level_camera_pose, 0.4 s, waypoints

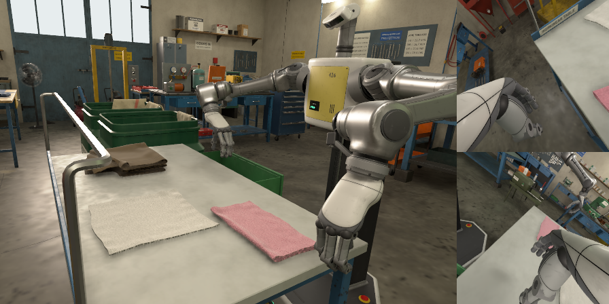R -15 302 1134, -2 100 5, 54 5 -84, 83, tips 10 1 134, 25 101 135, 7 101 135, -11 102 132. L 215 304 474, 27 94 22, 72 -35 60, 30, tips 15 -27 134, 25 -73 135, 7 -74 135, -11 -74 131. Base. Camera 1236, 1 26 96, 100 -4 0
R496575534498600505554505416083t500500500i500500500m500500500r500500500 L554576369527594522572465560030t500500500i500500500m500500500r500500500 B500500500

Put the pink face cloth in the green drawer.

R508578494499600501554501416084 L554576369527594522572465560031
